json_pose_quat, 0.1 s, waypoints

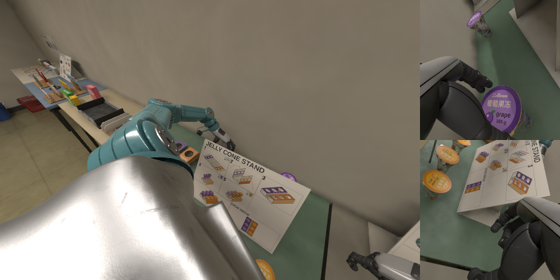R 411 -79 233, 2 -14 -99, -12 98 -14, 42, tips 15 8 118, 15 86 118, 6 44 74. L 386 546 96, 0 0 -100, -68 74 0, 87, tips 15 4 124, 21 -97 127, 4 -99 125. Base. Head 64 42. Camera 77 75 681, 32 66 -68, 90 -44 0
{"right": {"position": [0.411, -0.079, 0.233], "rotation": [0.005, -0.060, 0.996, -0.069], "gripper": 0.042, "thumb": [0.015, 0.008, 0.118], "index": [0.015, 0.086, 0.118], "middle": [0.006, 0.044, 0.074]}, "left": {"position": [0.386, 0.546, 0.096], "rotation": [0.001, 0.363, -0.932, 0.001], "gripper": 0.087, "thumb": [0.015, 0.004, 0.124], "index": [0.021, -0.097, 0.127], "middle": [0.004, -0.099, 0.125]}, "base": [0.000, 0.000, 0.000], "head": [1.115, 0.741]}

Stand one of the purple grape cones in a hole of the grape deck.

{"right": {"position": [0.411, -0.078, 0.233], "rotation": [0.004, -0.059, 0.996, -0.065], "gripper": 0.043, "middle": [0.006, 0.044, 0.075]}, "left": {"position": [0.387, 0.546, 0.086], "rotation": [0.001, 0.362, -0.932, 0.000], "gripper": 0.066, "thumb": [0.015, -0.009, 0.124], "index": [0.021, -0.091, 0.125], "middle": [0.004, -0.086, 0.125]}}
